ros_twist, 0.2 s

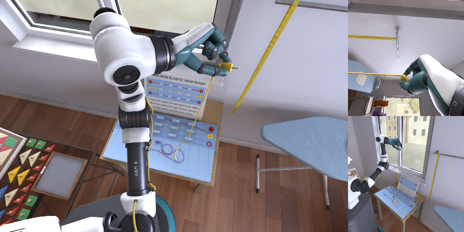R 261 -480 821, -41 -76 -51, 75 -60 29, 5, tips 15 32 124, 16 60 125, 6 45 63, -10 43 56, -22 42 51. Base. Camera 13 -294 1118, 46 -13 -88, -29 -96 -1

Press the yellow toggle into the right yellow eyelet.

twist: {linear: {x: -0.091, y: -0.198, z: -0.063}, angular: {x: 0.01, y: 0.04, z: -0.14}}
gripper: {position: 0.000}
thumb: {thumb_x: 0.000, thumb_y: 0.000, thumb_z: 0.000}
index: {index_x: 0.000, index_y: 0.000, index_z: 0.000}
middle: {middle_x: 0.000, middle_y: 0.000, middle_z: 0.000}
ring: {ring_x: 0.000, ring_y: 0.000, ring_z: 0.000}
little: {little_x: 0.000, little_y: 0.000, little_z: 0.000}
cmd_vel: {linear: {x: 0.000, y: 0.000}, angular: {z: 0.00}}
